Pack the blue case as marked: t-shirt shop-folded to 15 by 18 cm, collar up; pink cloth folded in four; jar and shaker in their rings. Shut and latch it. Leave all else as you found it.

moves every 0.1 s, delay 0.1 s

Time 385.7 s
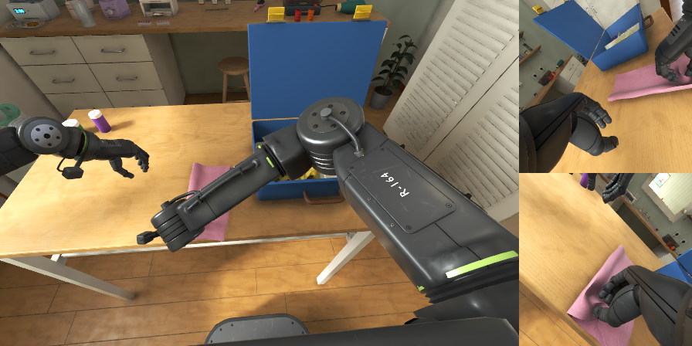C552 R459631312501600496485504599016t513525604i518553605m504553605r490554602l477555592e529556313 L420609338500600500428500431022t512478604i518444605m504443606r490443602l477441592e376551255

R501500495t500494500i500509500m500507500r500506500l500506500
R501499496t500496501r500503500l500503500e499497500
R501498497t500495501i500508501m500506501r500504500l500504500e499496500
R501496499t500496501i500507501m500506501r500503500l500503500e499495500
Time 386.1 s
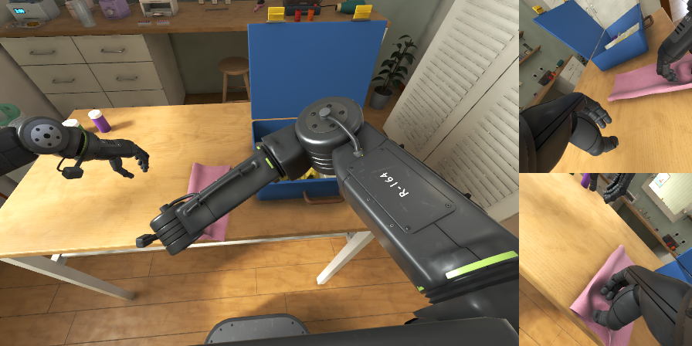C552 R460631310501600496485504599027t513520604i517560605m504560605r490559602l477561592e528556313 L420609338500600500428500431022t512478604i518444605m504443606r489443602l477441592e376551255

R501492499498499500500t500497500m500502501e502495501
R501488499497498500500i501500500r500502500l500502500e506498502
R502484500496495500500i500497500m500498500e513500504 L502499499
R504483502497493500500t500499500m500500499l500501500e517500505
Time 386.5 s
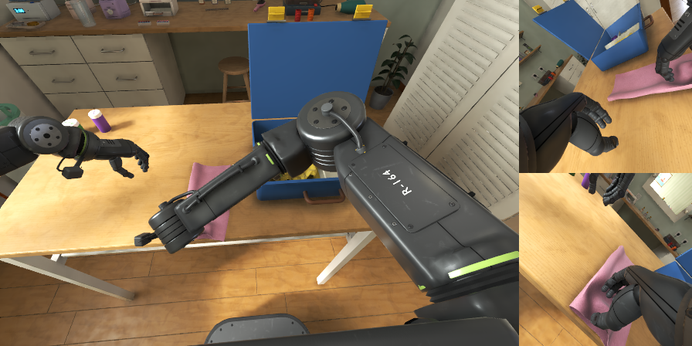C552 R460629310501600494484506599036t512517605i518567606m504564606r490562602l477564592e529554313 L420609338500600500428500431022t512478604i518444605m504443606r489443602l477441592e376551255

R507483503498492500500e518499505
R509484503499492500500t500499500r500501500l500501500e519496505
R509487502499492500500e516493504
R509490502500493500500e512489503
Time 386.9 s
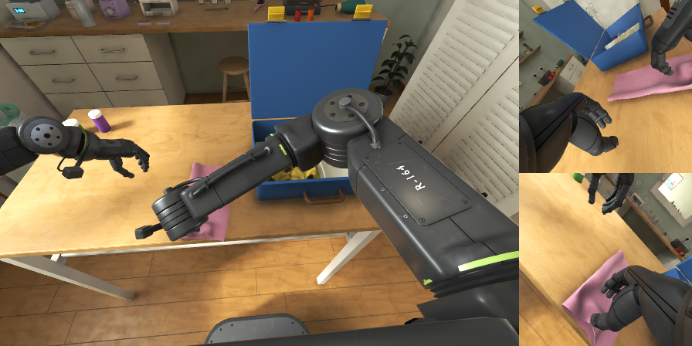C552 R461623311502600492476509597035t512516605i518564606m504563605r490563602l477565592e535554315 L420609338500600500428500431022t512478604i518444605m504443606r490443602l477441592e376551255

Re507489502
hold
hold
hold
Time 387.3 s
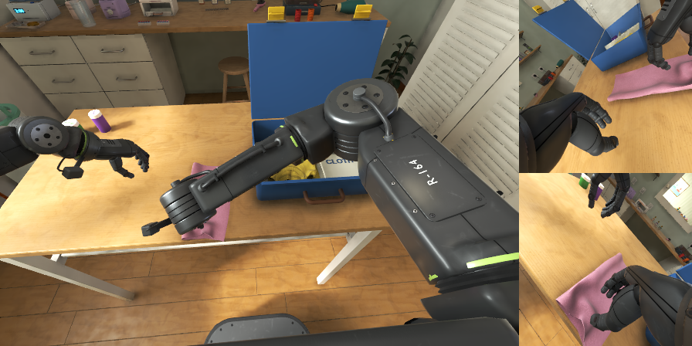C552 R463621312503600492470509595036t512515605i518564606m504564605r490564602l477566592e538551316 L420609338500600500428500431022t512478604i518444605m504443606r490443602l477441592e376551255

B499500500
B493505500
B481515500
B470525500
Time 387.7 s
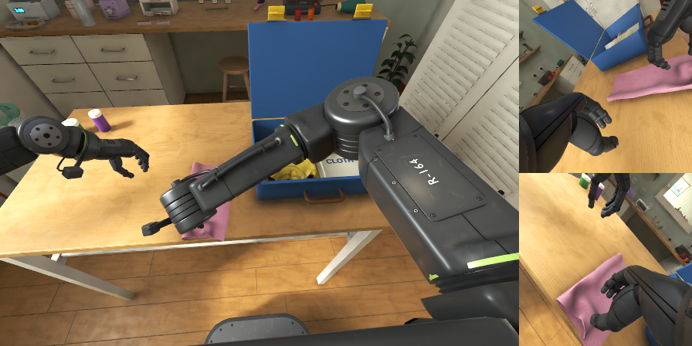C552 R463621311503600491470509595036t512515605i518564606m504564605r490564602l477566592e537550315 L420609337500600500428500431022t512478604i518444605m504443606r490443602l477441592e375551254

B462531501
B460532501
B463529500
B473522500
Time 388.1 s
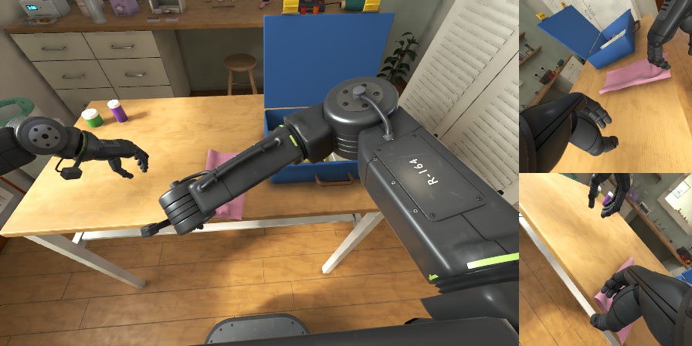C551 R463621311503600492470508595036t512515605i518564606m504564605r490564602l477566592e538550316 L420609337500600501428501431022t512478604i518444605m504443606r489443602l477441592e376551255

B485512500
hold
hold
hold
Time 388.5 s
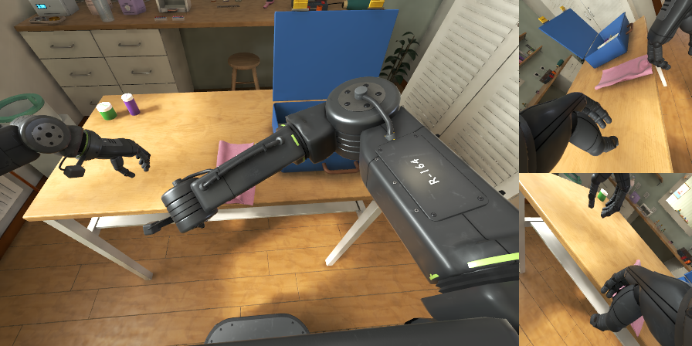C551 R464621312503600492470509595036t512515605i518564606m504564605r490564602l477566592e539550317 L421609338500600500428500431022t512478604i518444605m504443606r490443602l477441592e377551257

hold
hold
hold
hold
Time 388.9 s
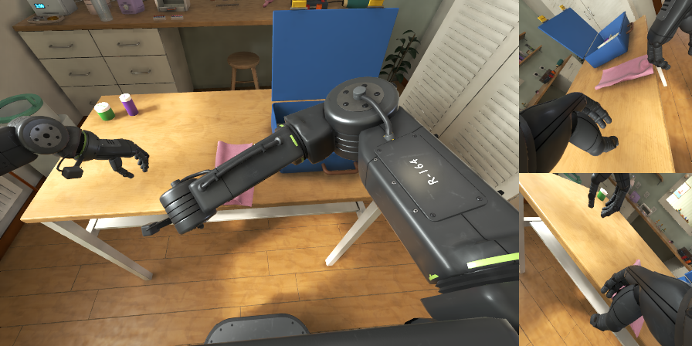C552 R463621311503600492470509595036t512515605i518564606m504564605r490564602l477566592e538550316 L420609338500600500428500431022t512478604i518444605m504443606r489443602l477441592e376551255

hold
R503499500e501497500 L503499498r500499500
R504499500501500501500t500499500e501493500 L505499497501499499500t500501500i500499500m500499500l500499500
R508499501502499501500e502488500 L510499496501498499500
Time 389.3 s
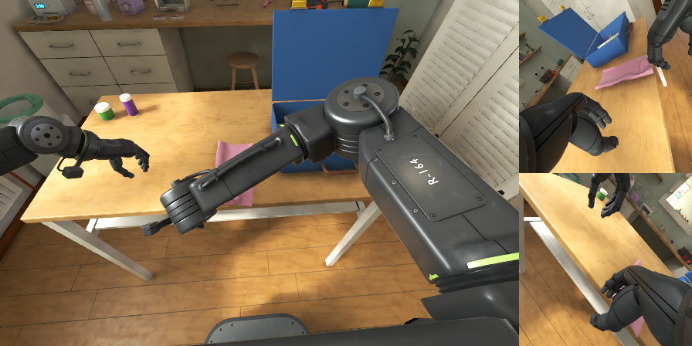C552 R463621311503600492470509595036t512515605i518564606m504564605r490564602l477566592e538550315 L420609338500600500428500431022t512478604i518444605m504443606r489443602l477441592e376551255

R511499503503499501500i500501500r500501500l500501500e504486500 L516500495501496498500t500502500i500498500m500498500r500498500l500498500
R515499505503498502500e507481500 L522500494502495498500
R518500506504498502500m500501501l500501500e509481500 L526501492502495497500t500503500i500498500m500498500r500498500l500498500
R519499507504498502500e513484501 L528501491503494497500
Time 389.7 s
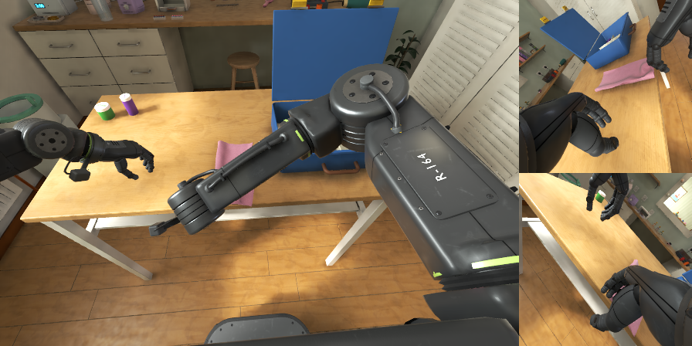C552 R466621313501600494469506595037t512515605i518564606m504564605r490565602l477566592e539545316 L424609337502600502430502428025t512479604i518442605m503441606r489441602l477440592e375551255

R520499507505498502500t500499500i500501500m500501500r500501500l500501500e515491501 L529503491503494497500t500502500i500498500m500498500r500498500l500498500
R519499508505498503500e519495502 L530503492503493496500
R519500508505498503500m500501500l500501500e517498501 L530505492502493496500t500502500i500498500m500498500r500498500l500498500
R518500508504499503500m500501500 L529505492502493496500
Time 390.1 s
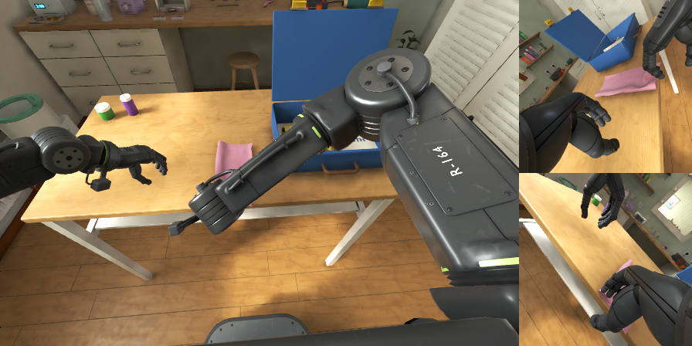C552 R472621316499600500466500594038t512514605i518565606m504565605r490565602l477567592e544541316 L434610334505600505436507424029t512481604i518440605m503439606r489439603l477438592e376552255

R518501508504498502500t501499500i500501500r500501500 L529506492503494496500t501502500i500498500m500498500r500498500l500498500
R517500508505498502500 L528506492503494496500
R516500508505498502500t500499500m500501500l500501500 L528506493503494496500t500502500i500498500m500498500r500498500l500498500
R516500509505498502500t500499500 L528507493503493497500t500502500
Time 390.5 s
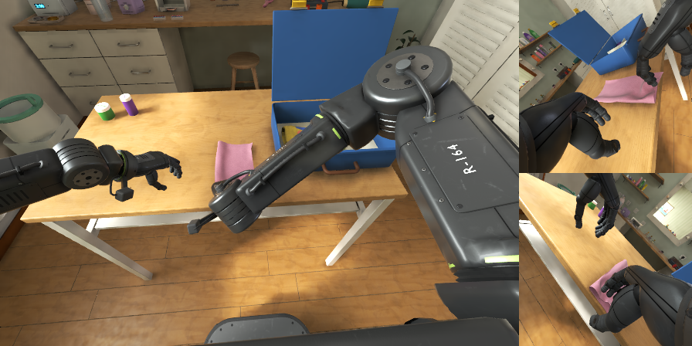C552 R478621319495600505464494593040t513513605i518566606m504566605r490566602l477568592e550541317 L443612332509599509442512419033t513483604i518438605m503437606r489437603l477436592e376553257

R515500509505498503500t500499500i500501500m500501500r500501500l500501500 L527508494503493497500t500503500i500498500m500498500r500498500l500498500
R515501509505498503500t500499500 L527508494503493496500i500498500l500498500
R515502508505498503500t500498500i500501500m500501500r500502500l500501500 L526508494503493496500t500502500i500498500m500498500r500498500l500498500
R514504509506497503500i500501500m500501500e515504499 L526509494503493496500
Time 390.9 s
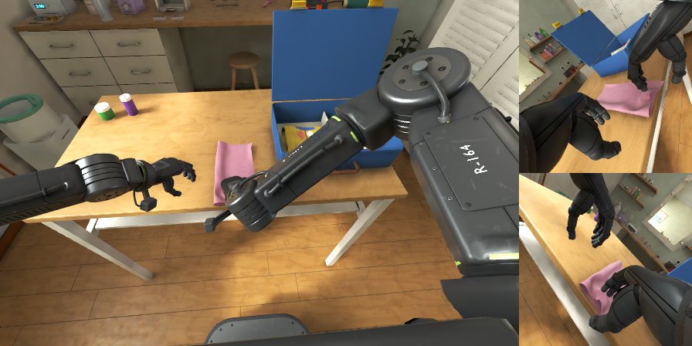C552 R482621323492599510462487592042t513512605i518567606m504567605r490567602l477569592e557542317 L452615331512599513449517415038t513486604i518436605m503435606r489435603l477433592e378557261

R513507509507497504500i500502500m500502500l500502500e514508499 L526511495504493497500t500502500i500498500m500498500r500498500l500498500
R513510509507496504500i500501500m500501500l500501500 L525514495504493498500
R512512509506497504500t500499500i500501500m500501500r500501500l500501500 L525515496504493498500t500502500i500498500m500498500r500498500l500498500
R510511508506497503500 L524517496504493498500t500502500
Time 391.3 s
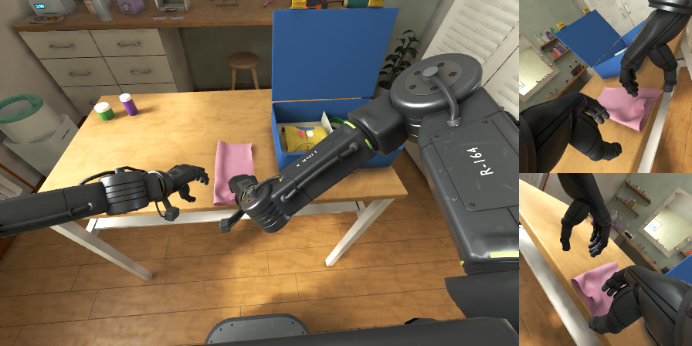C552 R486623326487598517460479589045t513511605i518568606m503568605r490568602l477571592e562544317 L460619329514597517457522412042t513488604i518434605m503433606r489433602l477431592e381564265

R508510507505497503500e515518498 L523517496504494498500t500502500i500498500r500498500l500498500e515524513
R506508505504498502500e515518498 L520516496504494498500e514521511
R505506503503499502500 L516514497504495499500
L512511498
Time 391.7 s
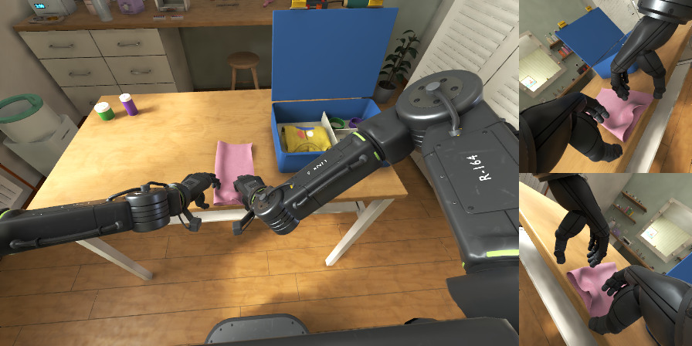C552 R489627329484596522457473586046t512510605i518568606m503568605r490569602l477571592e567549316 L468625329515596523465527410045t512490604i518432605m503432606r489431602l476429592e385572269

L508507498502498500500
hold
L502501499
hold
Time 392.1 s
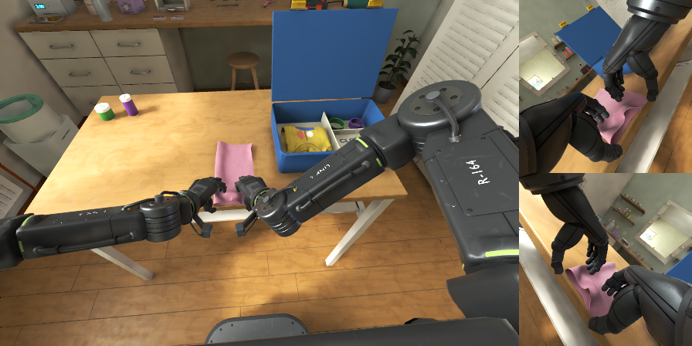C552 R489628329482596524458471586046t512510605i518568606m503568605r490569602l477571592e568552316 L471628328514596526468529410046t512490604i518431605m503432606r489431602l476429592e388576271

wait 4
R500499500 L500500499
L499500499
hold
R500499499
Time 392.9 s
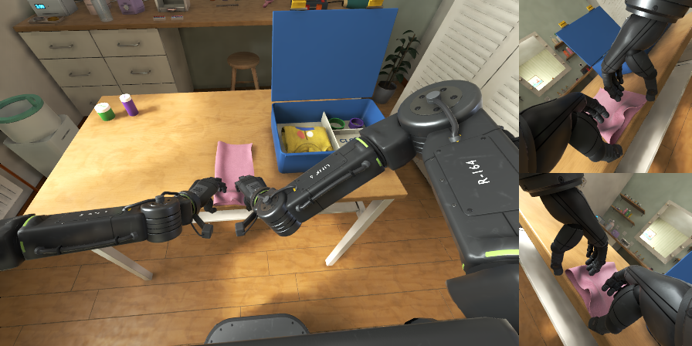C552 R489628330482596524458471586046t512510605i518568606m503568605r490569602l477571592e568551316 L471628329514596526468529410046t512490604i518431605m503432606r489431602l476429592e388576270

hold
hold
R502504499499500499500 L501503499499500500500
R503508499 L502506499
R504511499e506511499 L502510499498500500500
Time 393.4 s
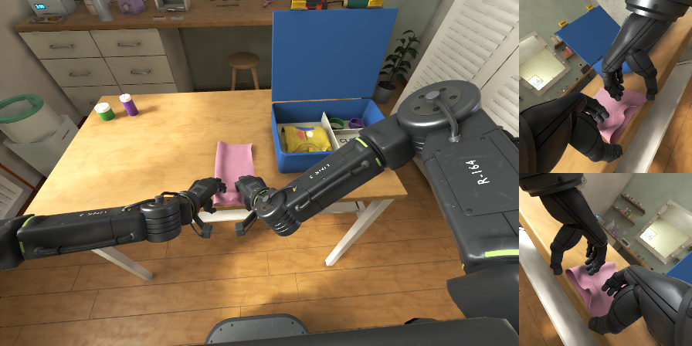C552 R489629330483596523457472586046t512510605i518568606m503568605r490569602l477571592e568552316 L471629329514596525468529410046t512490604i518431605m503432606r489431602l476429592e388576270

R503511500499500500500e507515498 L502510499
R502509500e508517497 L502509499
R501507499r500498500l500497500e506513498 L501506499t500498500i500502500m500501500r500502500l500502500
R501505498501500501500t500505500i500497500m500498500r500494500l500494500e505511498 L500504498502500500500t500495500m500502500r500507500l500507500
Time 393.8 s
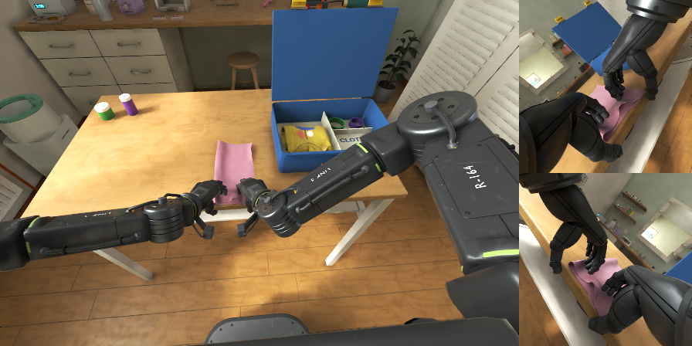C552 R490632330483596522457473586046t512510605i518568606m503568605r490569602l477571592e570555315 L471632328514596524468527409046t512490604i518431605m503432606r489431602l476429592e388578271

R501502497503500501500t500502500i500498500r500498500l500499500e504510498 L498502497504500499500t500497500m500503500r500502500l500502500
R501501497505500502500i500499500m500499500r500496500l500496500e503510498 L496501496505500498500m500502500r500505500l500505500
R502501497506500503500t500506499i500497499m500497499r500496500l500496500 L495501496506500498500t500494499i500504499m500503499r500505500l501504500
R502501497507500504500t500505500i500495500m500495500 L495501496507499498500t500496500i500505500m500506500
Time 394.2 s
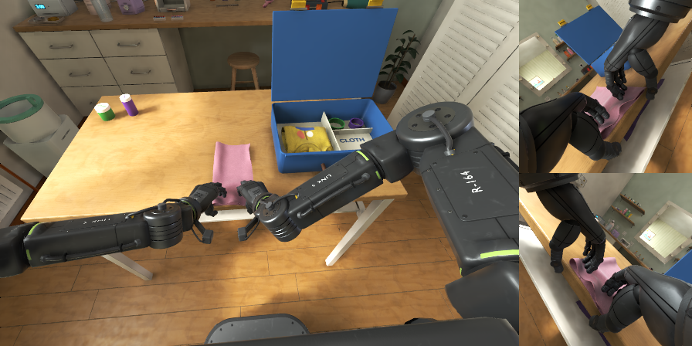C552 R490633329482595525458469585042t513513605i518566606m504568605r490564602l477566592e571559315 L470633328516595528468532411041t513486604i518433605m503433606r489435603l476435592e388579269

R502500497507500504500t500505500i500495500m500492500r500495500l500496500e507515496 L495501496508499497500t500496500i500505500r500505499l500504500
R501500497508500504500t500504500i500496500m500495500l500496500e508518495 L496500496507500497500t500497501i500504501m500505500
R501500497507500503500t500504500i500495500m500495500r500497500e508519494 L497500496506500498500t500497500i500505500m500506499r500502500
R501500498506500503500m500495500 L498500497505500498500t500496499i500502499m500503499r500504500l500504500
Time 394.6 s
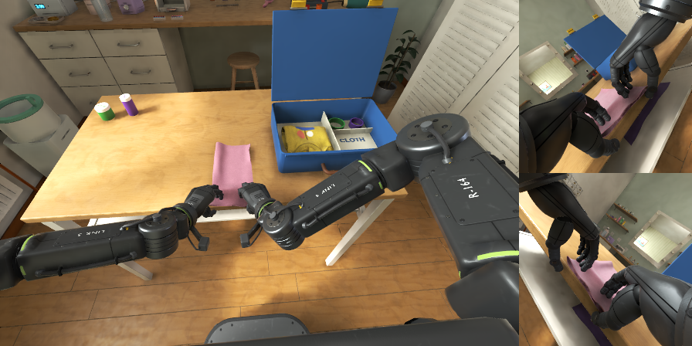C552 R490633329477592533459460582030t513519605i518561605m504562605r490559602l477560592e573564314 L469633327518592536469540414030t513481605i518439606m504438606r489441602l477439592e386581265

Ri500499500m500499500r500497500l500497500e507515494 Lt500499500i500502500m500503500r500501500l500501500
Rt500508498i500496499m500497499r500496500l500496500 L500500499502500499500t500498500i500502500m500501500r500504500l500504500
Rt501512497i500494499m500496499r500496500l500496500 Lt500494499i500504499m500502499
Rt501511497i500494499 Lt500501500i500501500m500502500r500498500l500498500
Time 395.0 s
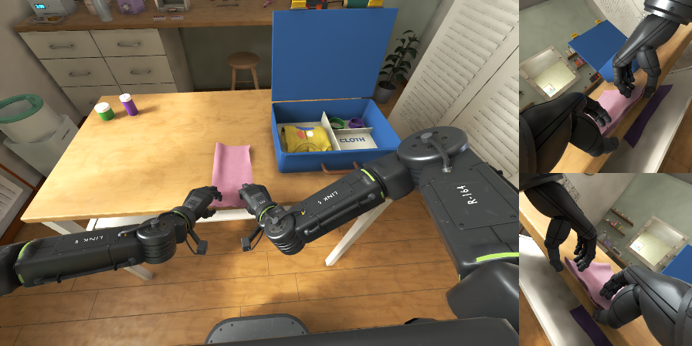C552 R490633329476590537460456580021t513525604i518556605m504560605r490555602l477557592e575569312 L469633327520590539470544415024t513478604i518442605m504440605r489444602l476443592e386582263

Rt500504499i500498499r500498500l500498500 Lt500502500i500499500r500497500
Rt500502500i500499500r500498500
Rt500500501 Lm500502500
Ri500500501l500499500
Rm500498500r500498500l500498500
Rt500502499i500499500
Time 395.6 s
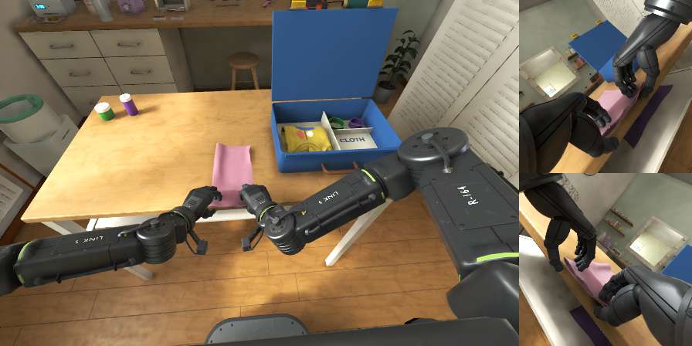C552 R490633329476590537460456580016t514527604i518553605m504557605r490552603l477553592e576569312 L469633327520590539470544415025t513479604i518442605m504442606r489442602l476440592e386582263

Rm500498500 L500500500501500500500t500497500i500503500m500504499r500503500l500503500
R500500500498500499500t499500500i500501500r500501499l499501500 L500500500503500499500i500501500m500502499r500505500l500506500
R500499500496500498500t499497500i500502500r500503499l500504500 L501499500504500499500t500501500r500503500l500503500
R500499500494500497500t499496501r500504500l500505500 L501499500499500500500t500500501i500501500m500501500r500502500l501502500
R499498501492500496500t499498501m500498500l500503500 L501497500494500502500t500497500i500502500m500501500r500503500l501502500
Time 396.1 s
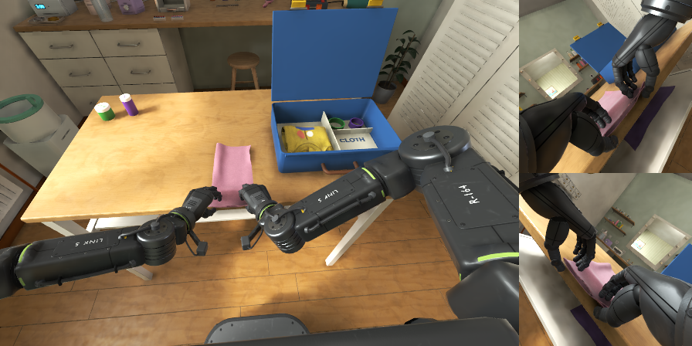C552 R490633329477591535459459581018t513525604i518554605m504557605r490553602l477555592e575568312 L469633327520588542470546417022t513478604i518443605m504443605r489446602l476444592e386583262

R499498501490499495500t500501500m500499500r500498500l500498500 L502496501489500504500t500498500m500503500r500501500l500501500
R499497501489499495500t500508498i500497499m500498499r500495500l500495500 L502496502486501506500i499500500m499500500r500502500l500502500
R499497502488499494500t501513496i500494499m500497499 L502496502484501506500t500495499i500502500m500501500r500502500l500502500
R499497502488499494500e494479505 L501496502484502506500t501490497i500505499m500502499e505478523
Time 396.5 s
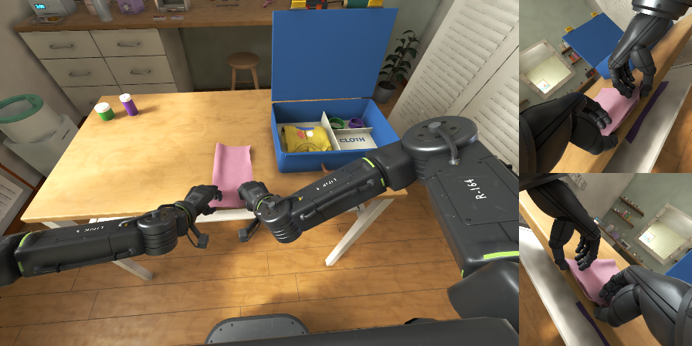C552 R490632329482595524457470585015t513527604i518553604m504556605r490552602l477553592e575564313 L469632328516594531468534412019t513476604i517445605m503444605r489448602l477446592e386580265

R499497503488499494500t500504499i500499500m500499500 L501496502485501506500t501488496i500506498m500503499e506480522
R499497503488499494500t500503499i500499500m500499500 L501497503486501506500t500495499i500502500m500502500r500501500l500501500
R499497504490499495500t500505499i500498500m500499500r500499500l500499500 L502497503489501504500t500497500m500501500
R499498503492499496500t500506498m500499500 L501497503492501503500t499496499i500501500m500501500l500501500
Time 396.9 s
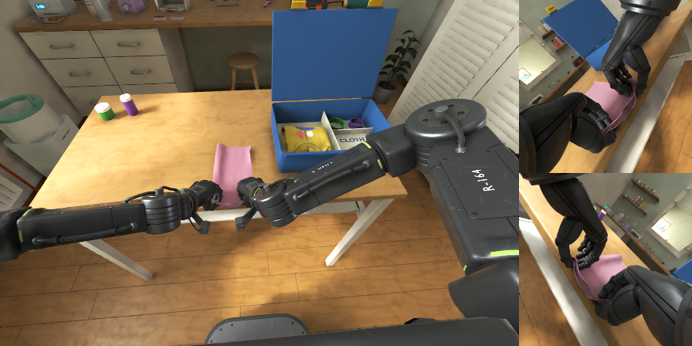C552 R490631330489599511454485588010t514530603i518551604m504554604r490550602l477552592e573558315 L469631328511599514466516408009t514470603i518449604m503446605r489450602l477448592e388574272

R499498503495499497500t500507498i499497499m500499500 L501498502496501502500t500493498i500503499m500502500r500501500l500502500
Rm500498500r500499500l500499500 L501499502498501501500r500502500
R500499501500499500500t499499501i500499500m500500501 Lt500499500i500501500
R500499500r500499500 L501499500t499502501i500499500l500501500
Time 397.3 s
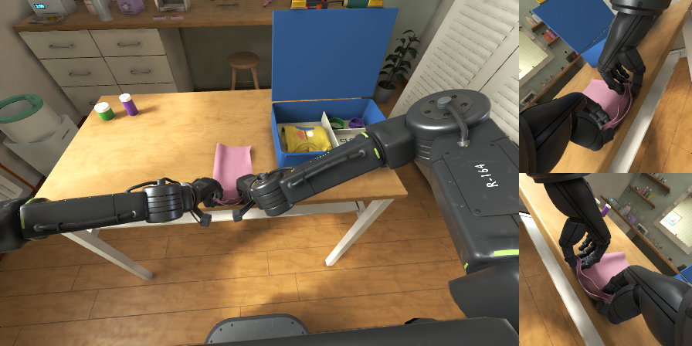C552 R490631330492600505453492588004t514535602i517549604m504552604r490549602l477551592e571554315 L469631328509599508464511407003t514465602i518451604m503448605r489451602l477450592e389571275

Rr500499500l500499500 L501499500501501500500r500501500
R500499500m500499500r500498500l500498500 Ll500501500
Rt500501500i500499500 Li500501500
hold
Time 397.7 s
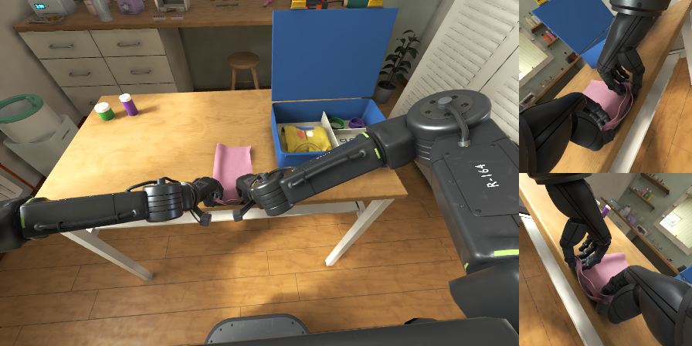C552 R489631331491599505453491588005t513533603i518549605m504552605r490547602l477549592e572554315 L469631329509599508463511408005t513467603i518450604m503448605r489452602l477451592e389571275

hold
Rt500501500i500499500m500499500
Rr500499500l500499500 Lt500499500
Ri500498500 Lm500501500
Rt500502500
Rm500499500r500499500 Lr500501500l500501500
Ri500498499l499499500
Rt500503499m500498500r500499500
Ri500497499r500499500l500498500 Li500501500
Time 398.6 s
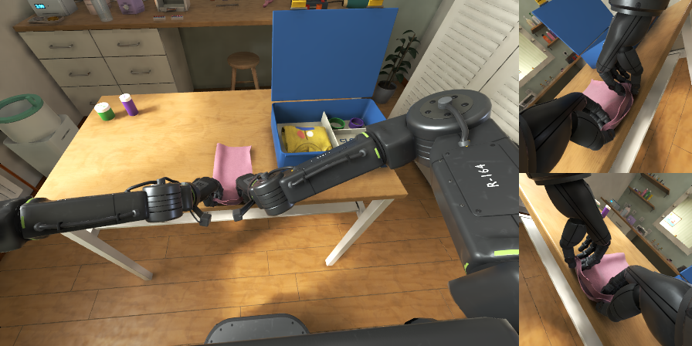C552 R489631331491599505453491588003t513534604i518548605m504550605r490546602l477547592e572554315 L469631329509599509463511408004t513466603i518451604m503449605r489453602l477452592e389571275

Rl500499500
hold
Lt500499500m500501500
R501497499 L501496499
R501493499 L501493500r500501500
R501489500 L500489501l500501500
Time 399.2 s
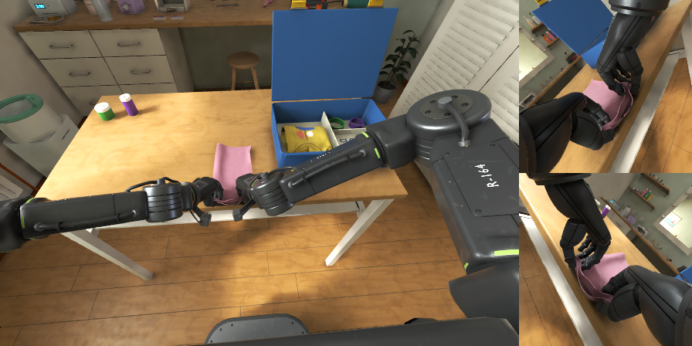C552 R489631331491599505453491588002t513534603i518548605m504549605r490545602l477546592e572554315 L469631329509599509463511408003t513466603i518451604m503449605r489453602l477452592e389571275

R500486501r500499500 L500487501t500499500i500501500m500501500
R500485503 L500485503499500500500
R500483505e500484500 L500483505e501494503
R500482508499499499500 L500482508499500501500t500499500i500501500r500501500l500501500e502488507
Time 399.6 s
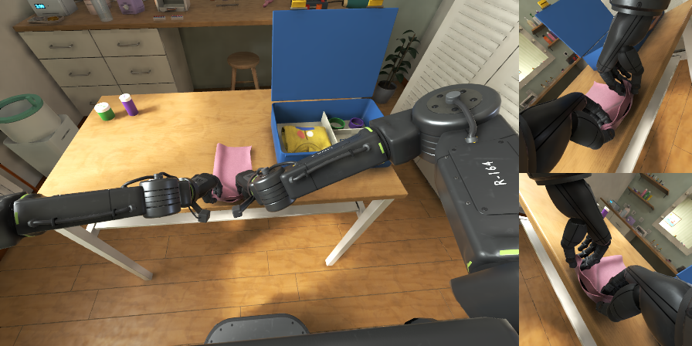C552 R489627331491599505453491588002t513534603i518548605m504549605r490544603l477546592e572552315 L469627329509599508463511408002t513466603i518452604m503450605r489454602l477453592e388569275

R500481510 L500482510499500501500m500501500e502486508
R500481512498500499500 L500481512498500501500i500502500
R500481514498500499500 L500481515498500501500t500498500r500501500
R500481517498500499500 L501481518497501501500m500501500l500501500
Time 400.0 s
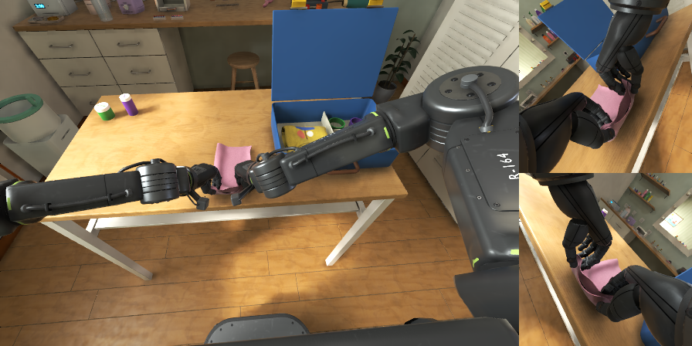C552 R489621334492600504452493587001t513534603i518548605m504549605r490544603l477546592e572545315 L469621333508599507463509408001t513465603i518452605m503451605r489455602l476454592e389565277

R500482520498499499500 L500482521497501501500t500497499r500501500
R500483523497499499500 L500482524497501501500i500502500m500502500r500501500l500501500
R500485526497499498500 L499484527497501502500
R500487527497499498500e491485500 L500486529497501502500r500501500
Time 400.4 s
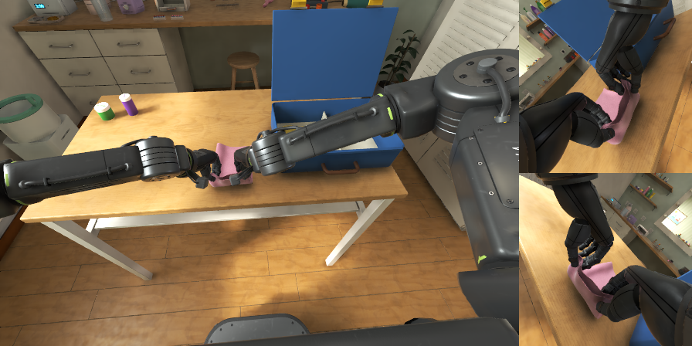C552 R489615341494600501451496587001t513534603i518548605m504549605r490544602l477546592e572540314 L469615340507600503462506408000t513465603i518452605m503452605r489456602l476455592e391560281

R500489529497499498500 L500488531497501502500t500496499i499503499l501501500
R500491530497499498500 L500491532496501502500
R500493531497499498500 L499493532496501502500t500495498i500503499m500502499
R499496531497499498500 L499496533496500502500t501493498i500504499m500503499r500501500l500501500
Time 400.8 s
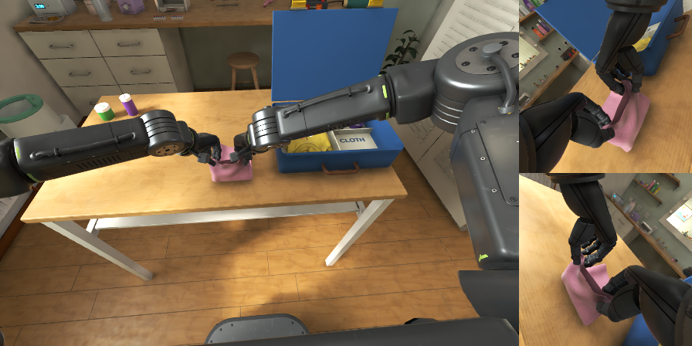C552 R489612351496600497450501587001t513534603i518548605m504549605r490544602l477546592e569536314 L468611350505600498461501408000t513465604i517453605m503452605r489457602l477456592e395557286

R500499531496499498500 L499498533497500502500t501492497i500505498
R500502530t500504499 L499502532497501502500t501491497i499506498e523498518
R500505528497499499500t500505498i499496499 L499504530497501502500t501489496i499507498m500504499
R500508526497499498500t501506498m500498500 L500507528497501502500
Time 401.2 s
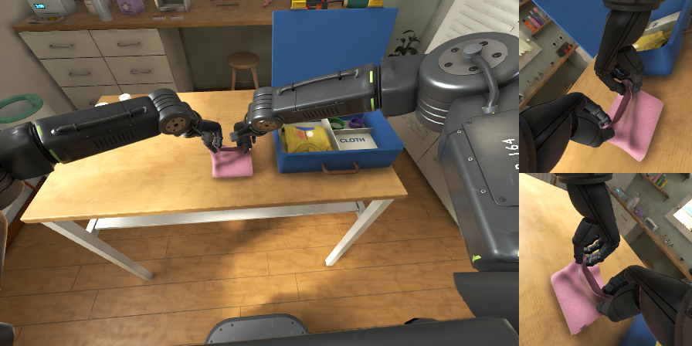C552 R488611361499600492449506586001t513534603i518548605m504549605r490544602l477546592e565537315 L467611361503600493460495408000t513465604i518453605m503453605r489458602l477456592e402556292

R500511524t501507497i499494498m500498499l500499500 L500509526497500502500i500507497m500504498
R500512522498500498500t501509497i500493498 L499511523498500502500t501488496i500508497r500501500l500501500
R500514519498500499500m500498499 L499513520498500501500
R501515516498500499500t501510496 L499514517498501501500
